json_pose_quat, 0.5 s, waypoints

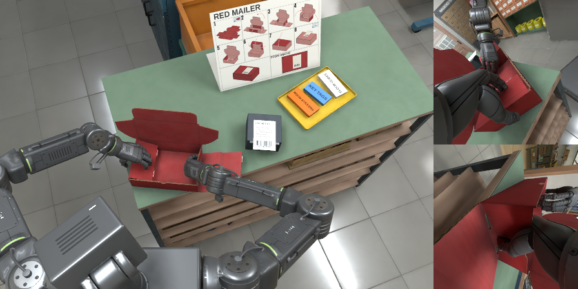R 494 -114 20, 67 -16 -73, 7 99 -15, 0, tips 12 34 104, 17 44 105, 4 42 105, -10 39 101, -23 39 91. L 473 87 68, 0 0 -100, 7 100 0, 55, tips 12 -6 104, 17 -72 105, 3 -77 105, -11 -73 102, -23 -73 92. Base. Camera -29 -146 1246, 44 -3 -90, -1 -100 2
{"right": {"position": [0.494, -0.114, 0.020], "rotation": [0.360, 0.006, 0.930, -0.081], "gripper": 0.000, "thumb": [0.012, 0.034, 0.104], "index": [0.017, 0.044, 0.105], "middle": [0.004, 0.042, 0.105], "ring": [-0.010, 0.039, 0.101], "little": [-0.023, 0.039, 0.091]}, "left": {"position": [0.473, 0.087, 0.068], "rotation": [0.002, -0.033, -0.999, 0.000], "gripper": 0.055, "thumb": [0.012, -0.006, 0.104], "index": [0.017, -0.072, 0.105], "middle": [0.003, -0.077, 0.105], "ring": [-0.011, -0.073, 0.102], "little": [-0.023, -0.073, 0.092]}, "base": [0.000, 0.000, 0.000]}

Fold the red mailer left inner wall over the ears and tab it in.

{"right": {"position": [0.494, -0.114, 0.019], "thumb": [0.016, 0.070, 0.082], "index": [0.016, 0.024, 0.094], "middle": [0.004, 0.030, 0.097], "ring": [-0.010, 0.037, 0.100]}, "left": {"position": [0.461, 0.083, 0.041], "rotation": [0.018, -0.037, -0.999, -0.012], "gripper": 0.041, "thumb": [0.012, -0.015, 0.104], "index": [0.017, -0.068, 0.105], "middle": [0.003, -0.067, 0.105], "ring": [-0.011, -0.064, 0.102], "little": [-0.023, -0.063, 0.092]}, "base": [0.000, 0.001, 0.000]}
